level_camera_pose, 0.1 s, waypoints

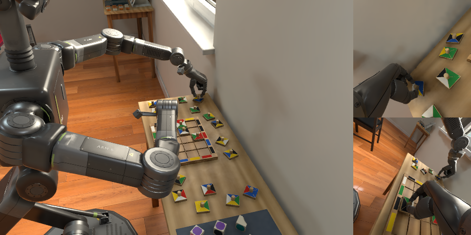R -59 733 894, 0 100 0, -5 0 100, 1, tips 15 36 125, 16 58 126, 6 44 65, -10 43 57, -22 41 52. L 100 745 1228, 0 100 0, -100 0 4, 8, tips 15 -30 125, 15 -63 126, 6 -44 74, -10 -40 66, -22 -39 59. Base. Camera 781, -1 58 81, 100 1 0
R485683474500600500495500600001t500500500i500500500m500500500r500500500l500500500 L525686557500600500400500504008t500500500i500500500m500500500r500500500l500500500 B500500500

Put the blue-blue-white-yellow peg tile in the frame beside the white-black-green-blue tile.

R485686474500600499496501600000t500500499 L525688557500600500400500503000t500493500i501510500m500501500l500500499 B499500500
